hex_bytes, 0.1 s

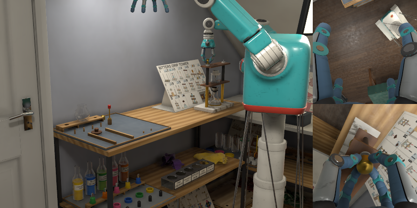R 303 329 2417, 0 100 -2, -56 2 82, 20, tips 0 -17 123, 17 0 123, 0 16 122, -16 0 123. L -28 26 1706, 0 100 0, 31 0 95, 126, tips 0 73 123, 73 0 123, 0 -73 123, -73 0 123. Base. Camera 1493, 0 24 97, 100 0 0

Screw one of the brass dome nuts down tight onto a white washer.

7FF802822800800800F5A800800800800800800800800800800800800800800800800800800000800800800800800800800800800800800800800800800
